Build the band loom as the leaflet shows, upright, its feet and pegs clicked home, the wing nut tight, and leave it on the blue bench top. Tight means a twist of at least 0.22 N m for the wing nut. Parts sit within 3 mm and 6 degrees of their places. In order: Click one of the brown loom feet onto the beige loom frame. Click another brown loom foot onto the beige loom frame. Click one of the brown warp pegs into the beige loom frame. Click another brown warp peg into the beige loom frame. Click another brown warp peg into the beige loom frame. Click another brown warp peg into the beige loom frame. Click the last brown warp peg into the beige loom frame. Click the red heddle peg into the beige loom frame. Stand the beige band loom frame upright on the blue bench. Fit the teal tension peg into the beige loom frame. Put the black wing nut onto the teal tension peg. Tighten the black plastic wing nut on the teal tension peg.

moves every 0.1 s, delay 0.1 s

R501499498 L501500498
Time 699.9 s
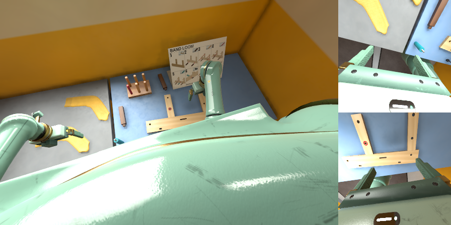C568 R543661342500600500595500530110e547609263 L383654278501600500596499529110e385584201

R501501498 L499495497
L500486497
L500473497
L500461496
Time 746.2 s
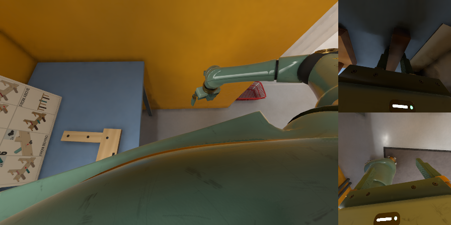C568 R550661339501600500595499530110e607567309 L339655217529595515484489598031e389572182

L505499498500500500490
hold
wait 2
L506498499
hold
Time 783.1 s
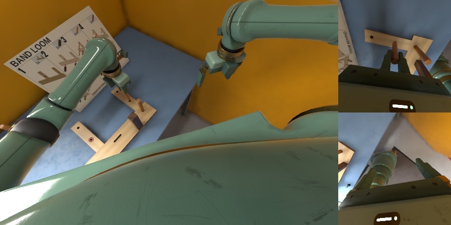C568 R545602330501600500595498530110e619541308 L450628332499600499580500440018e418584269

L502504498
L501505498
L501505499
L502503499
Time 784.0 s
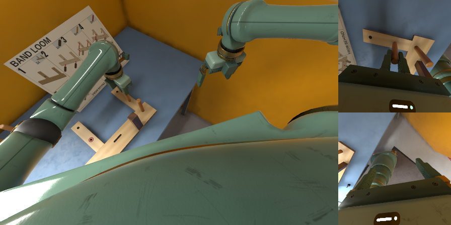C568 R545602330501600500595498530110e618541308 L450631332499600499580500440018e419585269

L501507498
L502508498
L502508498
L501508498
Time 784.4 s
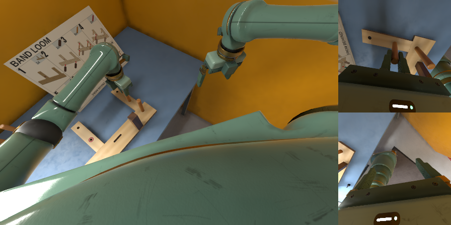C568 R545602330501600500595498530110e618541308 L450632332499600499580500440018e419585268

L501510498
L501511499
L501510499
R502501500 L501500499500500500500
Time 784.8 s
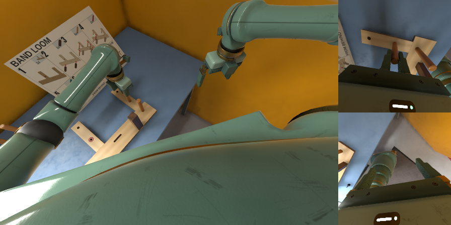C568 R544602330501600501595498530110e618541309 L450634332499600499580500440018e419586269

hold
hold
hold
hold
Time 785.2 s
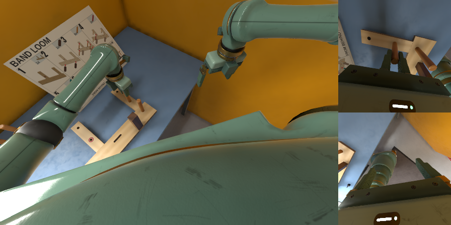C568 R545601329501600500595498530110e619541308 L450634332499600499580500440018e419586268

hold
L502500499
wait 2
L502498499
L502497499
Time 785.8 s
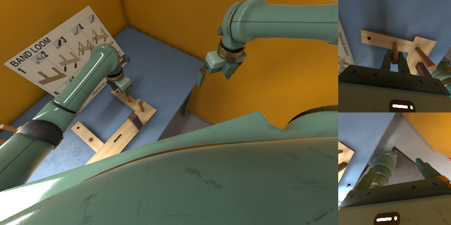C568 R545601330501600500595498530110e619541308 L450634332499600499580500440018e419586268

hold
R502502499
hold
hold
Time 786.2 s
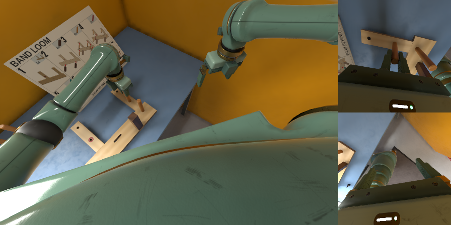C568 R544601329501600500595498530110e619541308 L450633332499600499580500440018e419586268

hold
L501499499
L501500499500500500522
hold
L502500498
hold
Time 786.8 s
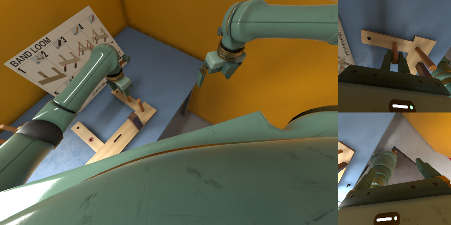C568 R544601329501600500595498530110e619541308 L450634332499600499580500440018e419586268

hold
hold
L501500499
hold
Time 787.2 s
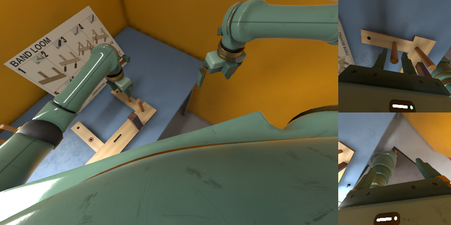C568 R544601329501600500595498530110e618541308 L450633332499600499580500440040e419586268

hold
hold
L502489499
L499478498
L487472493502502500500
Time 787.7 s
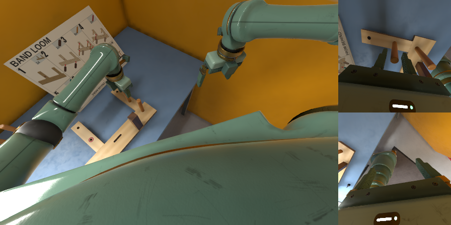C568 R544601329501600500595498530110e619541308 L450630332499600499580500440040e418584269

L473472486504504500500
L458477480506505500500
L448483475507506500500e454499456
L442489473506505500500e457500449
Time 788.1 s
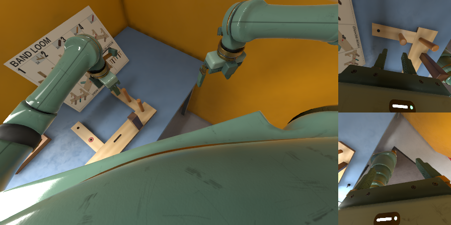C568 R544602329501600500595499530110e619541308 L436620326500600507576504436040e401582258

L441492474505504500500e462496449
L440495475503503500500e467493451
L440496475502502500500e472491453
L440498475e477489457
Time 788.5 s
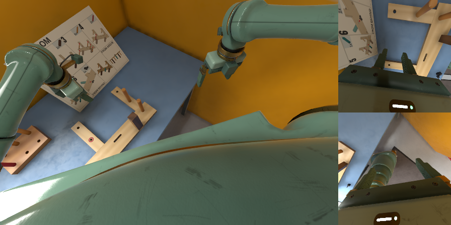C568 R545601329501600500595499530110e619541308 L410617315502599514573508432040e388579238

L440499476501499500500e481487461
L440500476500498500500e485487467
L440500475499497501500e488487474
L440500475497496501500e490487481
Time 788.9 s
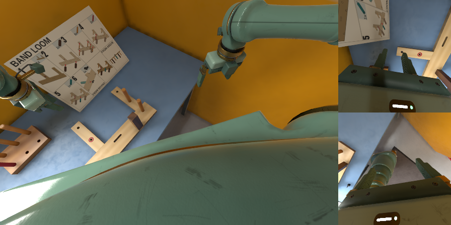C568 R545602330501600500595499530110e619541308 L384617305502599515574508433040e380573223

L440499475496496501500e493488489
L440499475496494501500e495490497
L441499475495493501500e496492505
L446498476494492501500e497495513
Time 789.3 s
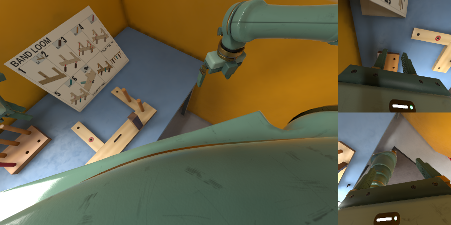C568 R545602330501600501595499530110e619541308 L361617297501599510577506437040e378568218

L454498478493492501500
L466501482494493501500
L478505487496495501500
L491509492
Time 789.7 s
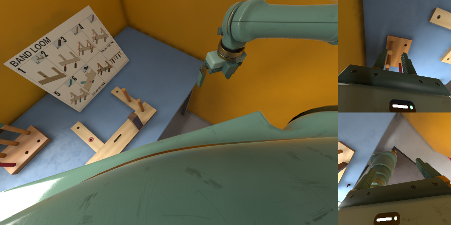C568 R545601329501600500595498530110e619541308 L339617287501600501584500446040e376564221

L499510496
L502507499
hold
hold
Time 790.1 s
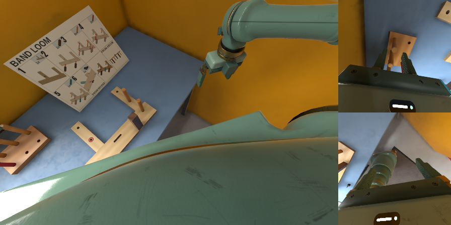C568 R545601329501600500595498530110e619541308 L337621286501600500585499447040e377566222

L503499498
hold
hold
hold
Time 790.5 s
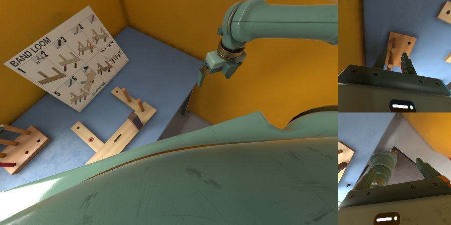C568 R545601329501600500595498530110e619541308 L337621286500600500584500447040e377566221

hold
hold
L502498498
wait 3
L503506500
L503514501
L503520501
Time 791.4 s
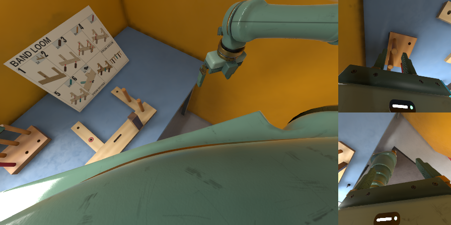C568 R545601329501600500595498530110e619541308 L337623287500600500585500447040e377566222

L502521500
L503516499
L503510498
L502505497
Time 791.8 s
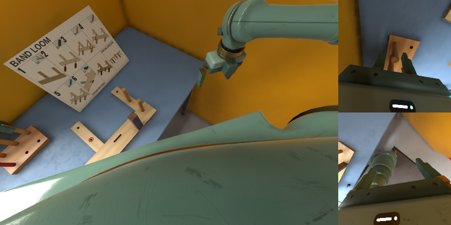C568 R545601329501600500595498530110e619541308 L338631288500600500584499447040e379570224

L503501498
hold
L502498498500499501493
L502498498
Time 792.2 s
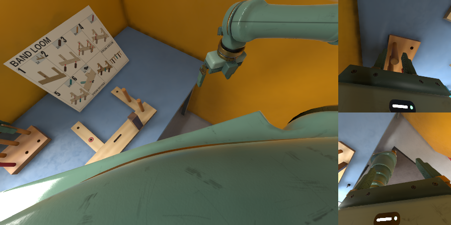C568 R545601329501600500595498530110e619541308 L337632288500600500585500447033e379571224

hold
hold
L503498498501500501467
hold
hold
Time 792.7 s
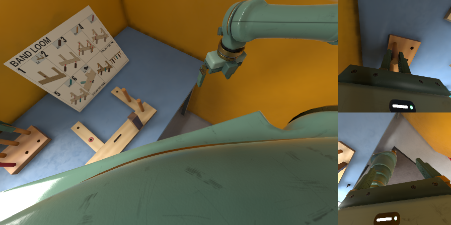C568 R545601329501600500595498530110e619541308 L338632288500600500585500447018e379571224

L502499498500500500500
hold
hold
hold
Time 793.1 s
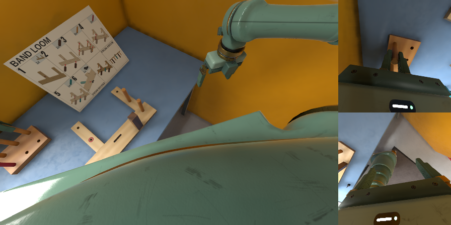C568 R545601329501600500595498530110e619541308 L338632288500600500585500447018e379571224

L502489498
L504479498500500500500
L514475499497500496500
L527477501494501492500
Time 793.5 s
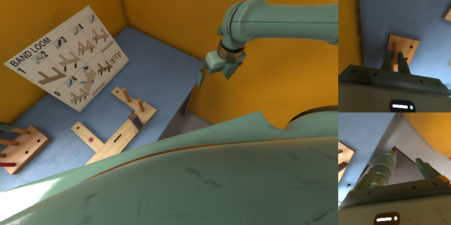C568 R545601329501600500595498530110e619541308 L338627288500600499584499446018e378568224

L544482506490502487500
L557486510488504484500
L564488515489507483500
L565488519492510484500
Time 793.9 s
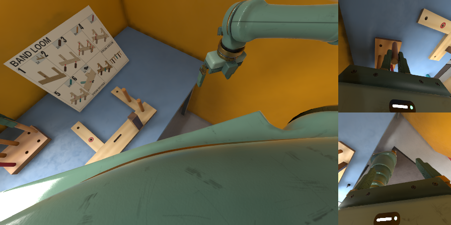C568 R545601329502600500595498530110e619541308 L354621290516598487581479445018e378567229

L564489523495511486500
L562490526498512488500
L561491529500513490500
L560492531503514492500e516499537
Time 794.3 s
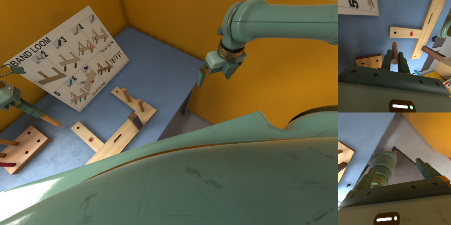C568 R545601329502600500595498530110e619541308 L382616301532591474563459434018e382567244

L558494533505515495500e518500536
L555495535507515497500
L554498537509516499500
L551500540511516502500
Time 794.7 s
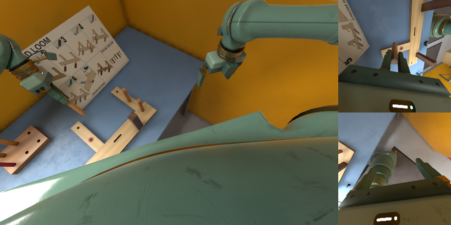C568 R545601329502600500595498530110e619541308 L403614313533590472546459421018e388567254

L548504542513517506500
L543506544514516510500
L535509542515514512500
L526510537514512513500
